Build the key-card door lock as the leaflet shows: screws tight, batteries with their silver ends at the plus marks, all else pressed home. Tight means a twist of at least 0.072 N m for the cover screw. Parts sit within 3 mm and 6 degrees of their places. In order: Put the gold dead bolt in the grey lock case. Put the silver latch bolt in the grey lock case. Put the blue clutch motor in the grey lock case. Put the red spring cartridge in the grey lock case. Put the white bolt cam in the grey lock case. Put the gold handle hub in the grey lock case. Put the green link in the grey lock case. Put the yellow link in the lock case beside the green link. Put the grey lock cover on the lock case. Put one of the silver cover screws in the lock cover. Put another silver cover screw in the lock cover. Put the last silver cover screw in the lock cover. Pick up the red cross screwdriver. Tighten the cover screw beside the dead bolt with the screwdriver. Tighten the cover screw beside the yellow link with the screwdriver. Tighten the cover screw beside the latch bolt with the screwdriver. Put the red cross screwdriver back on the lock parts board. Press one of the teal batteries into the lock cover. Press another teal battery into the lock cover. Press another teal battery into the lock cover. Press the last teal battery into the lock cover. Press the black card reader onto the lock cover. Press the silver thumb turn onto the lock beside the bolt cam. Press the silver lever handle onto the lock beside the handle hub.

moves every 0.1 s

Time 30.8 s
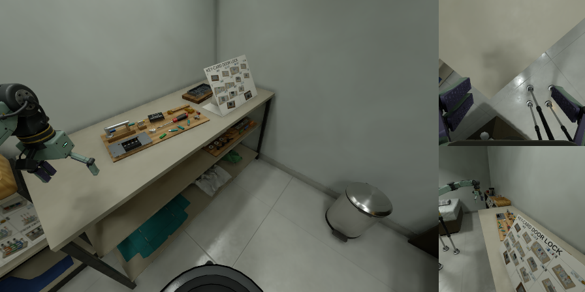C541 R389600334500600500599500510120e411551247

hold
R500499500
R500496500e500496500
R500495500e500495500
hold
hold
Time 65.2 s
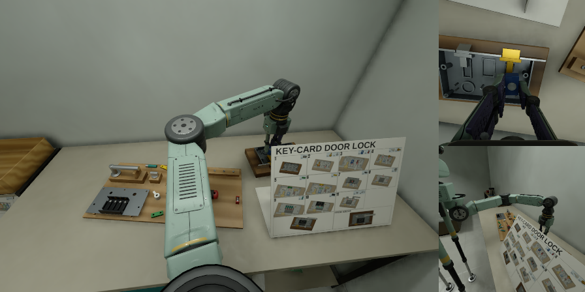C541 R556618385500600499404500472021e481565336

R537509501501509500500
R521513501
R509514501
R501509501500500499500
hold
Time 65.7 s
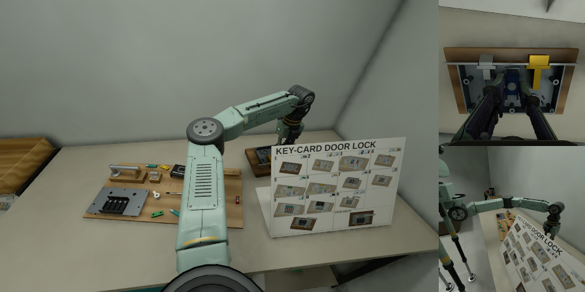C541 R567623386500600500402500480021e491569338

hold
hold
R500503500499500500500
R500507500498500500500
R500510500498500500500
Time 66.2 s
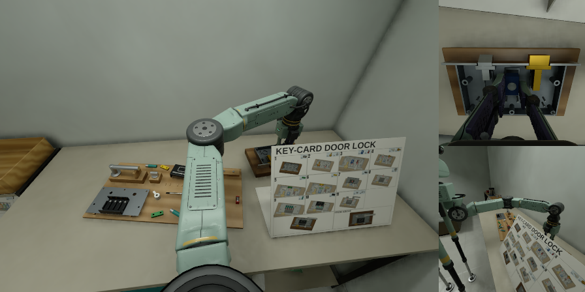C541 R567625386500600499402500480021e491570338

R500511500
R500510500
R500508500
R500504500
hold
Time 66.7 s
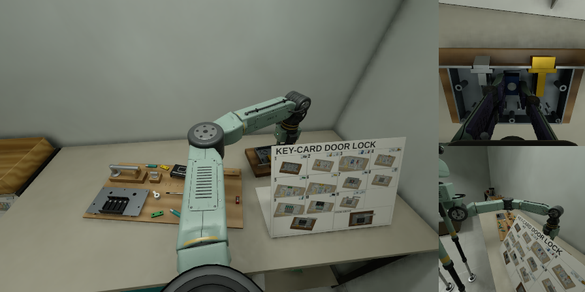C541 R567629386500600498402500480021e491572338

hold
R500501500500500500510
R500501500500500500505
hold
hold
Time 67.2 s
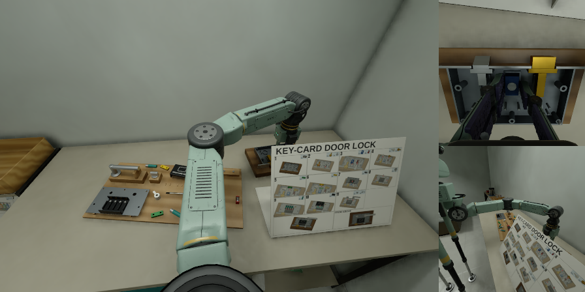C541 R567629386500600498402500480026e491572338

R500496500e501493500
R500489500
R497478499
R492468497
R479468495500502500500
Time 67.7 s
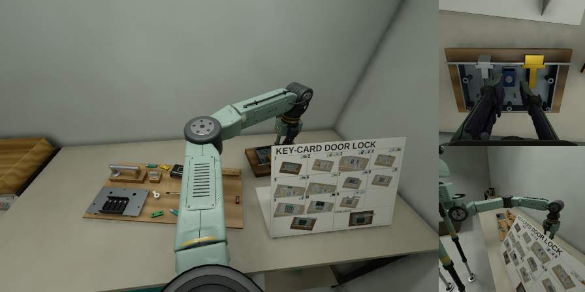C541 R565619385501600498402500481026e490568337

R460480490500504500500e460489493
R446494487500506500500e444496488
R438502484500507500500e441501485
R437506481500507500500e440505480
R438508477499507500500e441506475
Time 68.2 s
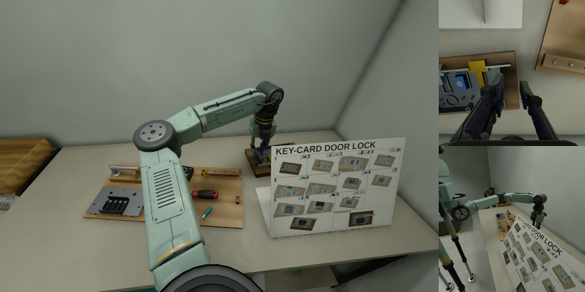C541 R536617377501600500400501492026e462566330

R444508469499508501500e446506472
R453509458500508501500e450506469
R465509447500508500500e454506467
R478508440499508500500e461506469
R490510441499507501500e474505477
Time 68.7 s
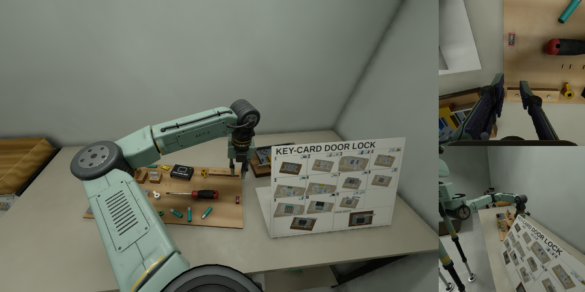C541 R517621352500600501400500506026e437569314

R498514448499505501500e484508485
R502517462499504500500e491508491
R502517481e497510497
R501513494e500507500
R500506499
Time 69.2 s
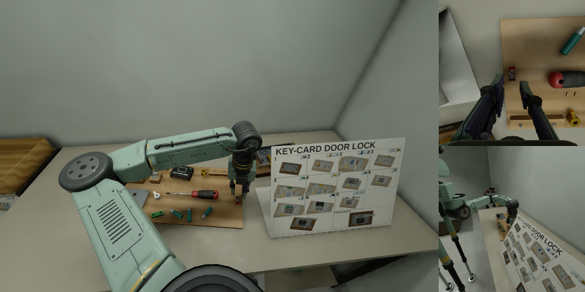C541 R517629339500600500401500510026e432573309

hold
hold
R500504500
R500508500
R500512500
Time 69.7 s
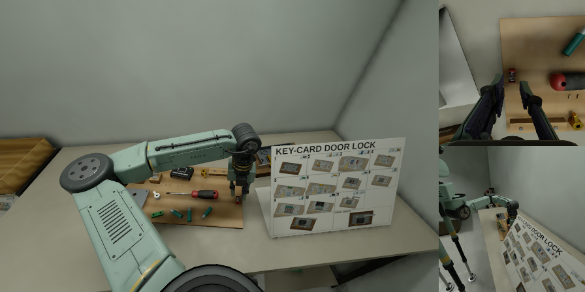C541 R517631339500600500401500510026e431574309

R500514500500501500500
R500513500
R500509500
R500504500
R500502500500500500474
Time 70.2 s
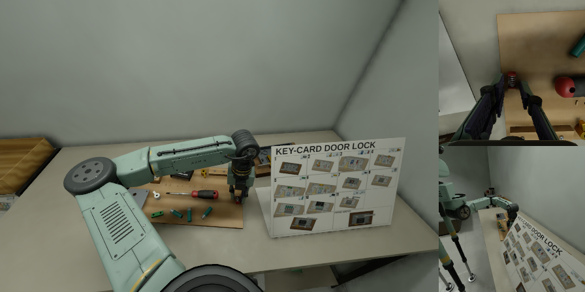C541 R517636339500600500401500511026e431577309

hold
R500500500
hold
hold
hold
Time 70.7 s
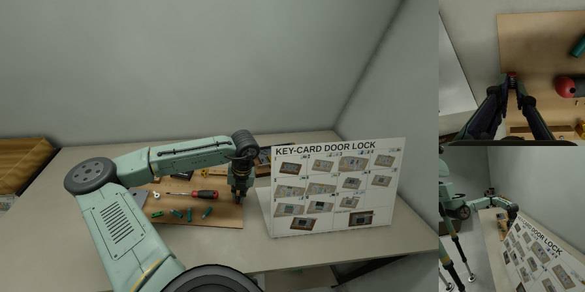C541 R517636339500600500401500511013e431577309

hold
hold
R500499500
R500494500
R500487501
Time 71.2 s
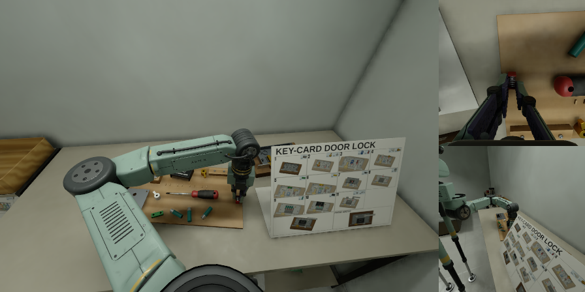C541 R517634339500600500401500511012e431577309

R500476508
R501469518500499500500e507481506
R502474536500497500500e513484512
R505484551500495500500e521490519
R512492558500494500500e527495524
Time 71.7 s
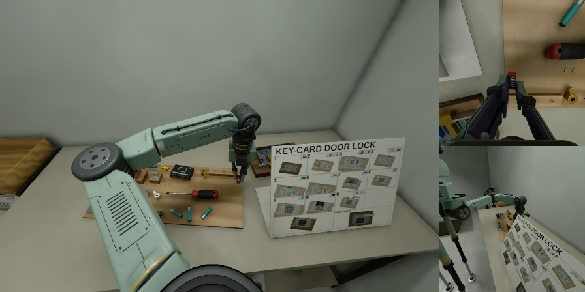C541 R518622356500600499400500506012e437570314

R520495559501493500500e535495528
R531496553501493500500e542496530
R541496546502493500500e548496530
R550496537502494501500e555496529
R556496530502493500500e557494525
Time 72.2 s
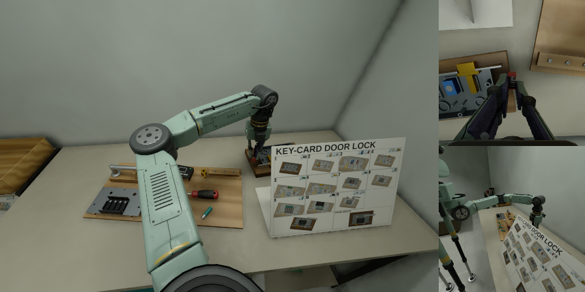C541 R538620380500600499400500494012e460568330

R559496524501493500500
R560496520501494500500
R560497518501495500500
R560498517502495500500e563497507
R551503515502495500500e557498503
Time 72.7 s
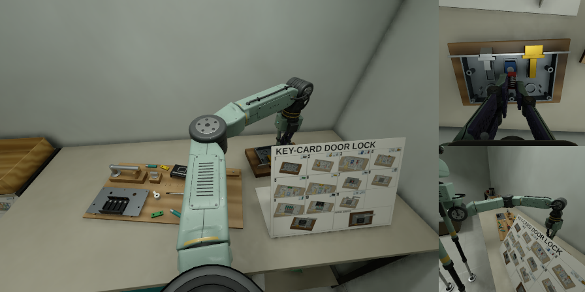C541 R569618390500600499401499484012e493567337

R542508512501496499500e548501500
R524514507501498499500e525506499
R510514503e510508501
R502509501
hold
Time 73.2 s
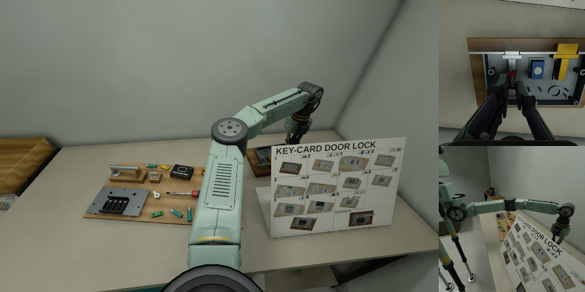C541 R578623393500600500402500481012e506569337

hold
hold
R499503501
R499506502500499500500
R499509502
R500509501
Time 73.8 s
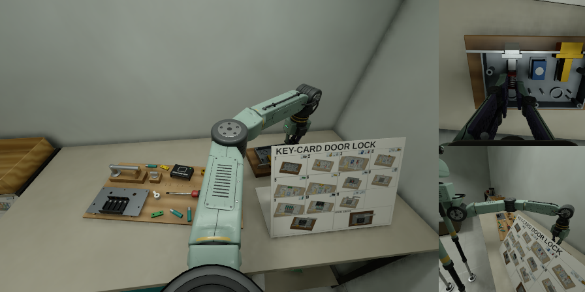C541 R577626393500600500402500480012e506570338

R500507499
R501505498
R500505499
R500506500
R500506500
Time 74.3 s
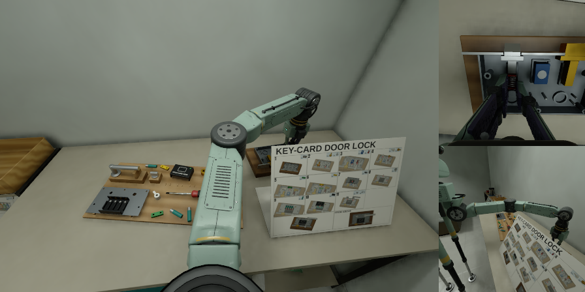C541 R578629393500600500402500480012e506572338

R500506500
R500504500
hold
hold
R500501500500500500510
R500501500500500500506
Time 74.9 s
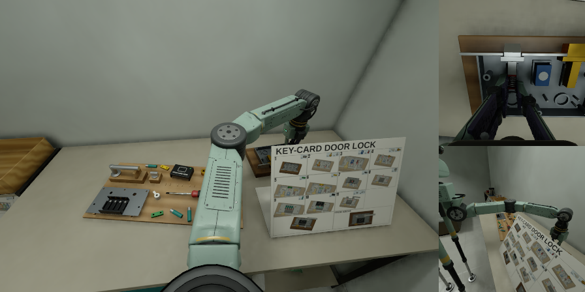C541 R578630393500600500402500480014e506573338

hold
hold
R500498500
R500491500
R497479499
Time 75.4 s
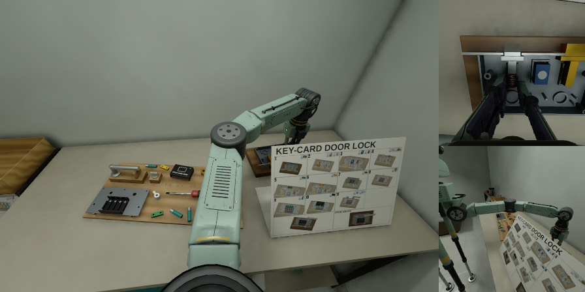C541 R578627393500600500402500480018e506572338

R493466498e494480499
R487466496500495500500
R483477493499486500500
R480491492499476500533
R478497492499468500500
